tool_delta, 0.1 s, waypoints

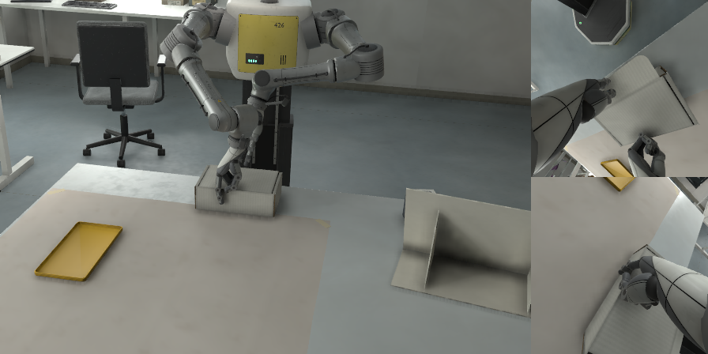R -43 899 1741, 48 88 -7, -87 48 13, 0, tips 27 86 101, 31 119 131, 6 44 70, -11 41 64. L -37 825 1881, -26 46 -85, 15 -85 -51, 39, tips 30 -105 101, 29 -156 104, 4 -164 111, -19 -157 105. Base. Camera 975, 1 44 90, 100 -3 0

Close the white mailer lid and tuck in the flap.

R499504506502500500500t499497505i500500500m500503504r500500501 L506480513499500501501t500500500i500499499m501499498r500500500 B500500500
